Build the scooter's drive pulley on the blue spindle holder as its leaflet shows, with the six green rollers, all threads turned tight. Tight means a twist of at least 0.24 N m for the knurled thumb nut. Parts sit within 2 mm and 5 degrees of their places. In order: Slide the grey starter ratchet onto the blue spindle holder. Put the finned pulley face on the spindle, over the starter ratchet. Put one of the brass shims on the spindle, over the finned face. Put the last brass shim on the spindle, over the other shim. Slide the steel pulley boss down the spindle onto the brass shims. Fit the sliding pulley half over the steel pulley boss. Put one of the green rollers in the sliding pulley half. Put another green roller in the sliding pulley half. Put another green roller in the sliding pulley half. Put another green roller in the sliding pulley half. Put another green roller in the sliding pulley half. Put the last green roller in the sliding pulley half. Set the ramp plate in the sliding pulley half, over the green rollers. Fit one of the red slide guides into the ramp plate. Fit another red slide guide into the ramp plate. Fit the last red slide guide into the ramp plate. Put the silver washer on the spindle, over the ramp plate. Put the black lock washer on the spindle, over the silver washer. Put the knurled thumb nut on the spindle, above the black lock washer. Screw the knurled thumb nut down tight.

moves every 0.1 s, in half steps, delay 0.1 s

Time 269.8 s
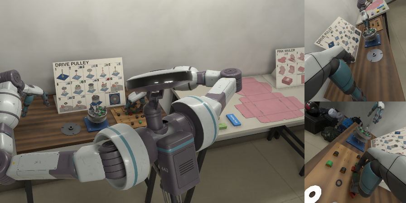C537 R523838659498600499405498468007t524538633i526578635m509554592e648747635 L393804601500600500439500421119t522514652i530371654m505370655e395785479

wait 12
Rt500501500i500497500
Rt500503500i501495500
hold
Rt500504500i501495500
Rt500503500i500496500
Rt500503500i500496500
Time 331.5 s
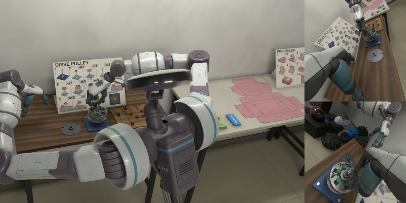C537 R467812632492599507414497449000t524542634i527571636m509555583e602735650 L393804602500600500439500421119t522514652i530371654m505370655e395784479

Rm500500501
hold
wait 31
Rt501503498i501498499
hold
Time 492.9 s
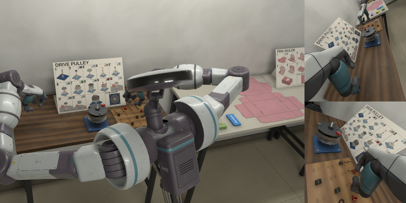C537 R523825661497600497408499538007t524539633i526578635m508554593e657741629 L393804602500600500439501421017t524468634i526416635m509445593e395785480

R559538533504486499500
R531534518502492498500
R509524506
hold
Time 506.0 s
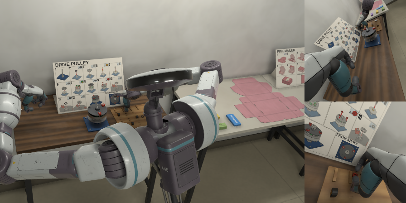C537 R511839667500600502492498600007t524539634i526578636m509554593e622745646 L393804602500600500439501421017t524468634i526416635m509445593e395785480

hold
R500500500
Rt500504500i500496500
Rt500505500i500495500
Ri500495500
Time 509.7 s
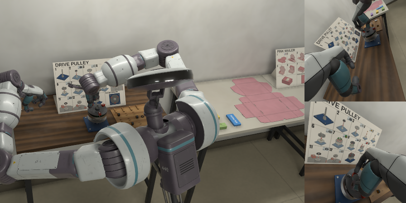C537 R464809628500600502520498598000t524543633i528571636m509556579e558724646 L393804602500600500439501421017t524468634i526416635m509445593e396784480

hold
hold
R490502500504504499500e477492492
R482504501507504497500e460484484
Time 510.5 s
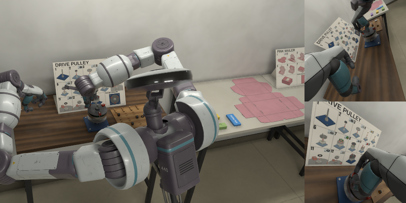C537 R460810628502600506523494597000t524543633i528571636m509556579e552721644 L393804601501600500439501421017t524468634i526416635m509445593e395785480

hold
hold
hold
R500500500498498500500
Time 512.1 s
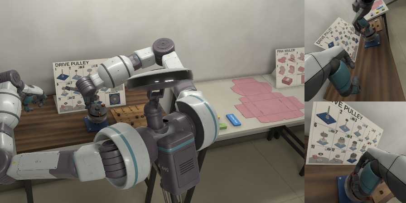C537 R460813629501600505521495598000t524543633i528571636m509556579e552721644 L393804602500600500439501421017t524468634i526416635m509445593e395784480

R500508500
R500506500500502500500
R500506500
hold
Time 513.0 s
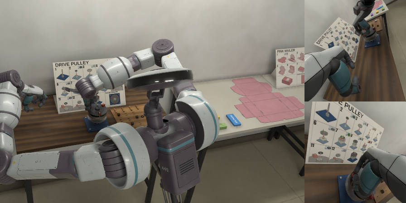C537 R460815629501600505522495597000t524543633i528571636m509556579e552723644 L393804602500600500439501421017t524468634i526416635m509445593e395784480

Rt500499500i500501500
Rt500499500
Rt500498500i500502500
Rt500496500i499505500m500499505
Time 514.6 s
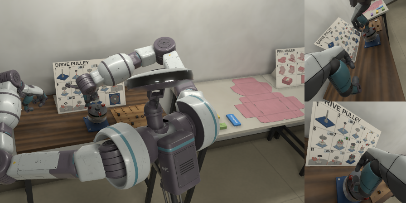C537 R461808629501600505522495597005t524540633i527577635m509554593e553720644 L393804602500600500439501421017t524468634i526416635m509445593e395784480

R500498500
hold
hold
R502486500t500498500i499502500
R506474503500496500500t500495500i499505500
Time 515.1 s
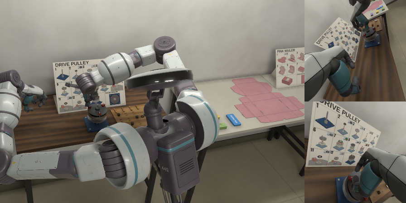C537 R460807629501600505522495597005t524540633i527577635m509554593e553718644 L393804602500600500439501421017t524468634i526416635m509445593e395784480

R523470510498488502500t500492501i499507500
R545482519498482502500t500494500
R578500531500474502500e607492524
R598520541500466502500e638502526
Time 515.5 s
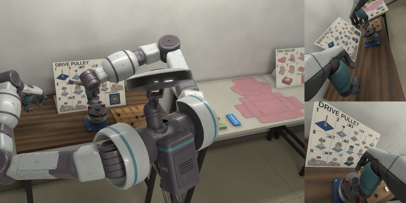C537 R466802631500600504513496599016t524533634i526584635m509554593e566716646 L393804601501600500439501421017t524468634i526416635m509445593e395784479

R614532545498460502500e669512523
R617536548498458502500e685522514
R619534549497458504500e697530500
R618536546497458504500e700540484
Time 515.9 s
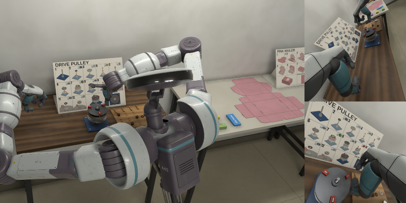C537 R486807638499600504489496599016t524533633i526584635m509554593e592718649 L393804602501600500439501421017t524468634i526416635m509445593e395785480

R616536546497458504500e697542467
R616540546496460501500e692548452
R615532550497460504500e691548434
R617536548495458503500e684558418
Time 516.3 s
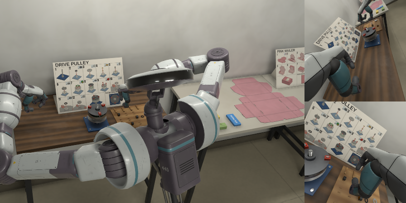C537 R509814647496600501461497592016t524533633i526584635m509554593e630725642 L393804602500600501439501421017t524468634i526416635m509445593e396784479

R617534548495458503500e669562409
R617536548495458503500e651566400
R611540547498460502500e623560405
R601544545498464502500
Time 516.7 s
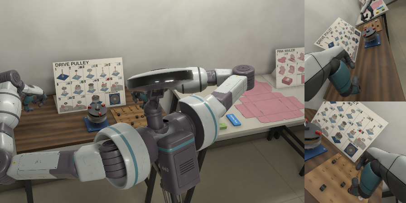C537 R532821655495600498436499577016t524533633i526584635m509554593e663737625 L393804601501600500439501421017t525468634i526416635m509445593e395785479

R577552537498470502500
R550558526498478502500
R524554513498486500500
R509544504498492500500
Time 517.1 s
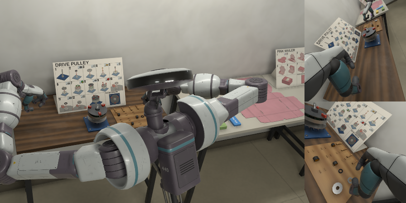C537 R548831662495600496421498561016t524532633i526584635m509554593e676744613 L393804601500600500439501421017t525468634i526416635m509445593e395785480

R500524500
R500510500
hold
hold
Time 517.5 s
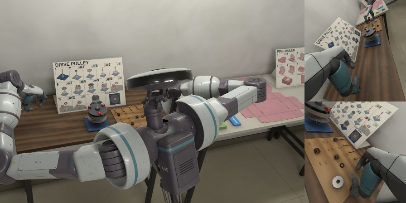C537 R550837663495600495419499558016t524532633i526584635m509554593e675744614 L393804602500600500439501421017t525468634i526416635m509445593e395785480

hold
R498500500
R496502497
R495506495
R495508493
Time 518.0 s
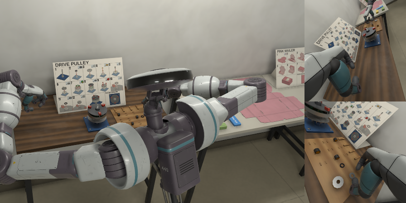C537 R549837662495600495419499559016t524532633i526584635m509554593e675744614 L393804602500600500439501421017t525468634i526416635m509445593e395785480

R495510495
R496510497
R498512500
R500512500
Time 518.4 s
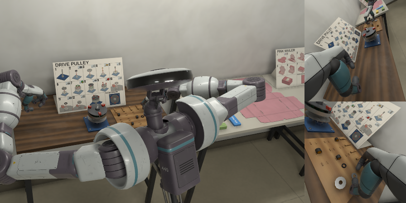C537 R548839661495600495419499559016t524532633i526584635m509554593e674744615 L393804602500600500439501421017t525468634i526416635m509445593e395785480

R500512500
R500510500
R500500500
hold
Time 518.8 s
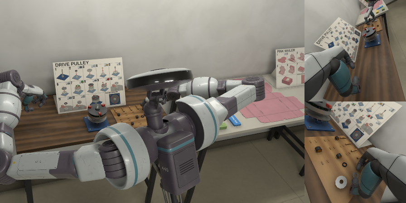C537 R548841661495600495419499559016t524532633i526584635m509554593e673744616 L393804602500600500439501421017t525468634i526416635m509445593e395785480

hold
hold
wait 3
Rt500504500i500496500
Rt500505500i500495500
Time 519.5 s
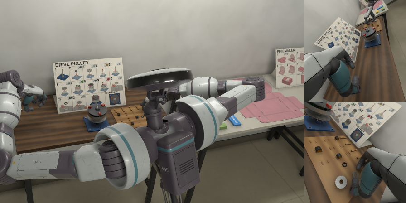C537 R548841661495600495419499559015t524533633i526583635m509554593e673744615 L393804602500600500439501421017t525468634i526416635m509445593e395785480

hold
Ri501495500
Rt500501500i501495500
Rt500501500i501495500
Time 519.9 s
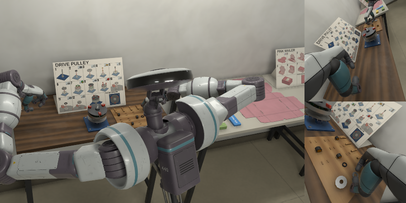C537 R548841661495600495419499559008t524537633i527577635m509554593e673744615 L393804602500600500439501421017t525468634i526416635m509445593e395785480

Rt500502500i500495500
Rt500503500i500495500
Rt500500499i500499499m500500499
Rt500501499m500500497
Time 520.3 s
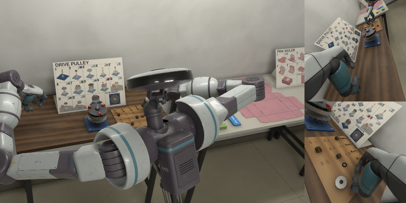C537 R548841661495600495419499559006t524538634i527574636m509554593e673744615 L393804602500600500439501421017t525468634i526416635m509445593e395785480

R500496498i500499498m500499496
R500484498t500503499i500497499m500500496
R492470497m500500496
R481460492
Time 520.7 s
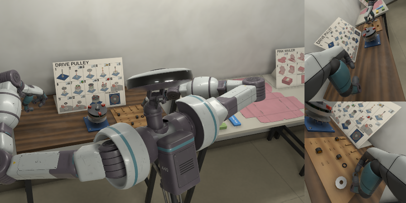C537 R548839661495600495419499559006t524537633i527574635m509554588e674744615 L393804602500600500439501421017t525468634i526416635m509445593e395785480

R459456482m500500498
R434456472
R412458461500500500500
R396456456
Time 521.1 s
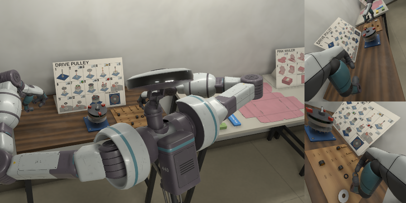C537 R538830657495600495419499559006t524537633i527574636m509554586e671742618 L393804601500600500439500421017t525468634i526416635m509445593e395785480

R387452451
R383448450
R381450450
R383450450e385468560
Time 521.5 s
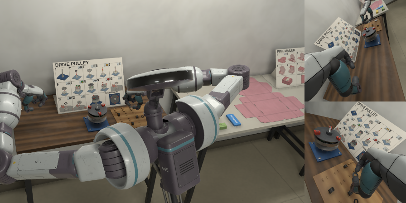C537 R516821648495600495419499559006t524537633i527574636m509554586e655738631 L393804602500600500439500421017t525468634i526416635m509445593e395785480

R383450450
R383448450
R387452451e377468540
R395454454e382468531 Le500506500
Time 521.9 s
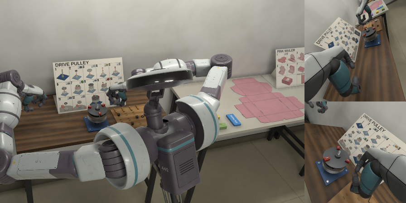C537 R489810637495600495419499559006t524537633i527574636m509554586e625731645 L393804602500600500439500421017t525468634i526416635m509445593e395785480

R412464459e400472522
R429474468502500502500
R455496479
R479510490
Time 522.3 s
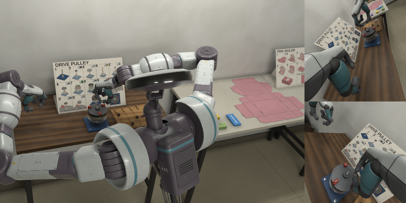C537 R475804631495600495419499559006t524537633i527574636m509554586e611727648 L393804601501600500439500421017t525468634i526416635m509445593e395785480

R494514499
R500508500
hold
hold
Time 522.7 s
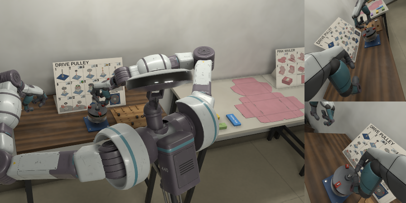C537 R473806631495600495419498559006t524537633i527574636m509554586e607728649 L393804602500600500439501421017t525468634i526416635m509445593e395785480

hold
R495502495500500498500
R490504490
R486504485
R488504488500500498500
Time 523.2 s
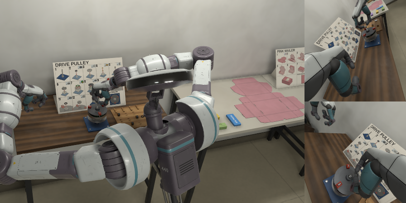C537 R472807630495600496419499559006t524537633i527574636m509554586e606728649 L393804602500600500439501421017t525468634i526416635m509445593e395785480

R493506493
R498512498
R502520500
R500526500e496508501
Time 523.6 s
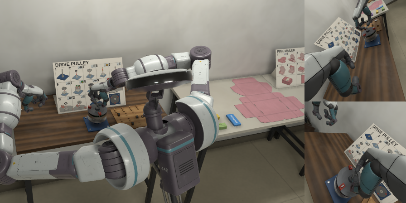C537 R471808628496600496419500559006t524537633i527574636m509554586e603728650 L393804601500600500439501421017t525468634i526416635m509445593e395785480

R500524500e498508502
R498518500e498506502
R502514500e498506500
hold
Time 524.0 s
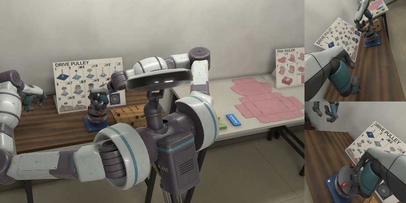C537 R471813628496600495419500559006t524537633i527574636m509554586e602730650 L393805601501600500439500421017t525468634i526416635m509445593e395786480

hold
hold
hold
Rt500502499i500498499
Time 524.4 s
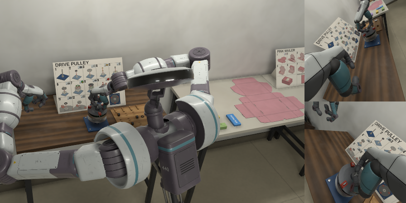C537 R471813628496600496419500559006t524537633i527574636m509554586e602730650 L393804601500600500439501421017t525468634i526416635m509445593e396784479

Rt500499500i500499500
Ri500501500
Rt500499500
Rt500498500i500503500m500500501
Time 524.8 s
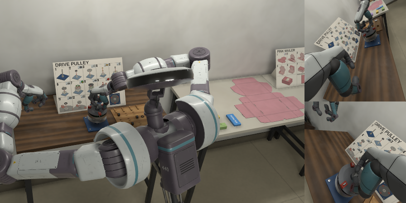C537 R471813628496600496419499559007t524537633i527575636m509554586e602730650 L393804602500600500439501421017t525468634i526416635m509445593e396784480

Rt500496500i499507500m500500504
Rt500497500m500500505
Rt500499500m500500505
Rt500501500
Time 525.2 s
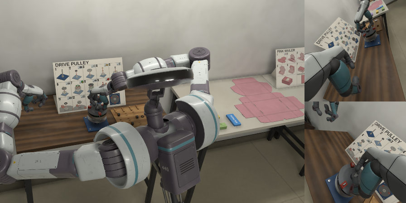C537 R471813628496600496419499559013t524534633i526581636m509554590e602730650 L393804602500600500439501421017t525468634i526416635m509445593e396784480

hold
R500494500
R500480500m500500501
R508468503500502500500
R519464508500504500500
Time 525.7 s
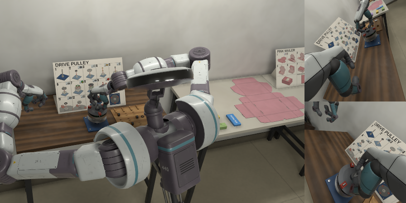C537 R471811628496600496419499559013t524535633i526582636m509554592e603729650 L393804602500600500439501421017t525468634i526416635m509445593e396784480

R542478516500508500500
R566500527500512500500e571502491
R589520535500516500500e590516484
R604530542500518502500e606520477
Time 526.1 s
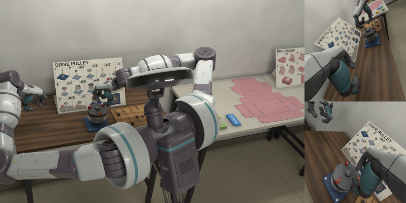C537 R478807631496600496422499563013t524535633i526582636m509554593e611728648 L393804601501600501439501421017t524468634i526416635m509445593e396784480

R610532545500518502500e618522469
R616546542498520500500e612532464
R611532547500520500500e610522457
R614544543498520498500
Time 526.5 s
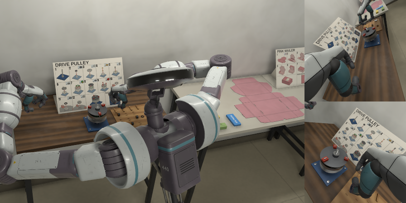C537 R503814640494600497432498574013t524535633i526582636m509554593e639734640 L393803602500600501439501421017t525468634i526416635m509445593e396784480

R611536547500520500500
R612536545500520500500
R606542542500518500500e586518443
R591544535500516500500
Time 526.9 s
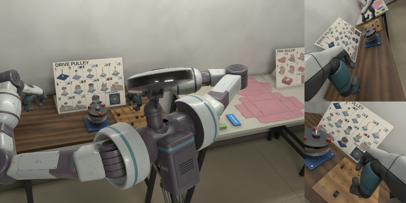C537 R523821648493600497442498581013t524535633i526582636m509554593e655739631 L393804602500600501439501421017t525468634i526416635m509445593e396785480

R568546529500512500500
R546556517500510498500
R524552511
R509546504500504500500
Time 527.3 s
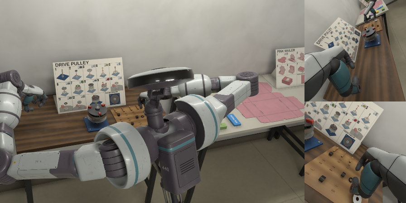C537 R538831653493600498449499586013t524535633i526582636m509554593e666742622 L393804601500600500439501421017t525468634i526416635m509445593e396784479

R504530503
hold
hold
hold
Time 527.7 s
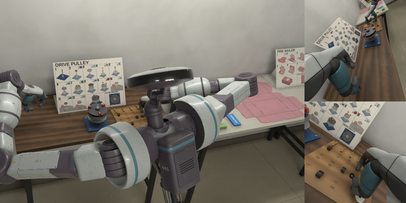C537 R539837654493600498451499587013t524535633i526582636m509554593e665743623 L393804602500600500439501421017t525468634i526416635m509445593e396784479

R496502497
R494504497
R492506497500502498500
R492508497
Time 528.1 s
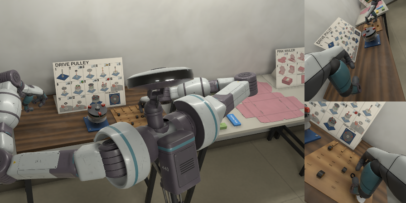C537 R539838653493600498451499587013t524535633i526582636m509554593e664743624 L393804602500600500439501421017t525468634i526416635m509445593e396784480

R492508497
R496510497
R498510500
R500512500
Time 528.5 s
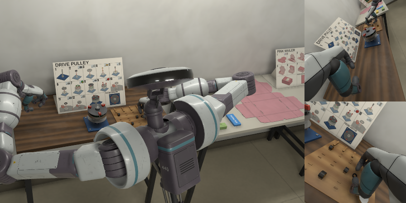C537 R538839653494600498452499588013t524535633i526582636m509554593e663743625 L393804602500600500439501421017t525468634i526416635m509445593e396784480

R500512500
R500510498
R500508500
R500500500
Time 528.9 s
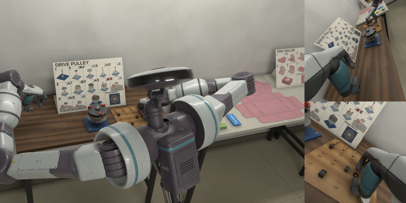C537 R538841653493600498452499588012t524535633i526582635m509554593e662744625 L393804602500600500439501421017t525468634i526416635m509445593e396784480

hold
hold
hold
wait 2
Rt500503500i500496500
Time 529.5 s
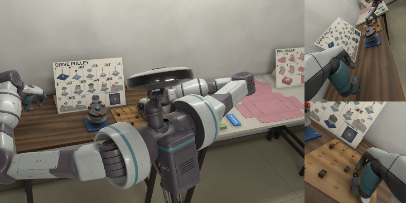C537 R538841653494600498452499588012t524535633i526581635m509554593e662744625 L393804602500600500439501421017t525468634i526416635m509445593e396784479

Rt500505500i500495500
hold
Ri500495500
Ri500495500
Rt500501500i500495500
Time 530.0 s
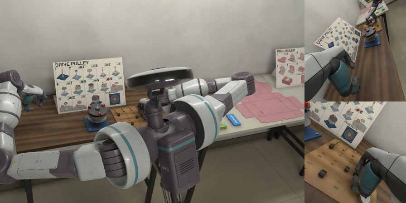C537 R538841653494600498452499588005t524539633i526577635m509554593e662744625 L393804602500600500439501421017t525468634i526416635m509445593e396784479

Rt500503500i501495500
Rt500504500i501495500
Rt500501499i500498499m500500499
Ri500498498m500500497
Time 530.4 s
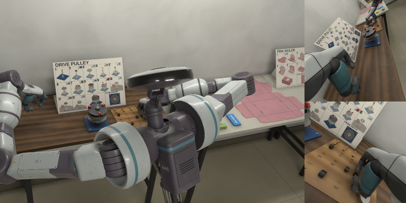C537 R538841653494600498452499588003t524540634i527573636m509554593e662744625 L393804602500600500439501421017t525468634i526416635m509445593e396784479

R500498498m500500496
R500488500m500500496
R494474497t501503499i501497499m500500496
R487462495502498500500
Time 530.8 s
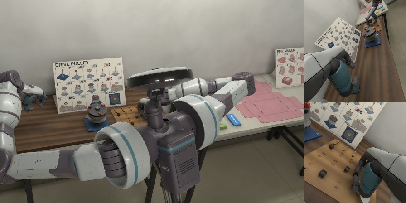C537 R538840653494600498452499588003t524539633i527572635m509554589e662744625 L393804602500600500439501421017t525468634i526416635m509445593e396784479

R472456489
R452456483500496500500
R428456472500494500500
R411456465500492500500e426484549
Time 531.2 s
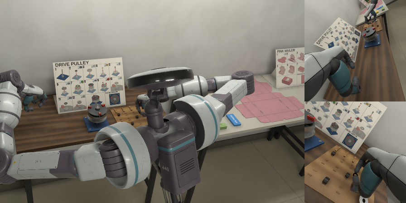C537 R531831650493600498450498586003t524539633i527572636m509554586e657742629 L393804601500600500439500421017t525468634i526416635m509445593e396784480

R401452461500492500500e407478554
R397448461500492498500e398474554
R394446458500492498500e393476551
R394446458500490500500e392474543
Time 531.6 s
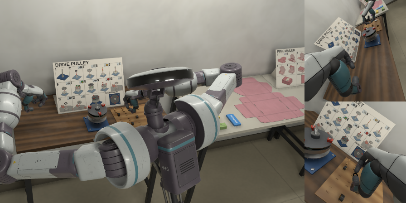C537 R511821643494600498445498584003t524539633i527572636m509554586e638738640 L393804602500600500439500421017t525468634i526416635m509445593e396784480

R394446458500490500500e389470538
R394446460500492500500e386470532
R399452461500492500500e392474525 Le500504500
R407450466500492502500e405470517
